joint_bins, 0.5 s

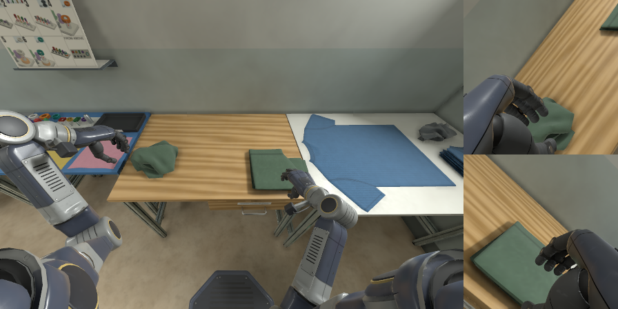R joints 76 -17 -50 120 23 -67 -44, 442 -216 296, 30 6 -95, 93 19 31, 50, tips 15 14 124, 21 79 126, 4 79 125, -12 80 122, -28 82 109. L joints 44 45 -5 101 47 -115 -32, 461 366 463, 8 -4 -100, -90 42 -9, 30, tips 14 -25 124, 21 -69 125, 4 -69 125, -13 -70 122, -28 -72 109. Torso joints 667. Base. Head 0 49. Camera 111 2 866, 66 0 -75, 0 -100 0

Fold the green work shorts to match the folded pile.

90 241 93 120 141 92 241 133 128 128 128 128 128 128 128 128 128 128 128 128 128 128 128 128 128 128 128 128 128 127 79 128 128 128 128 128 128 128 128 128 128 128 128 128 128 128 128 128 128 128 128 128
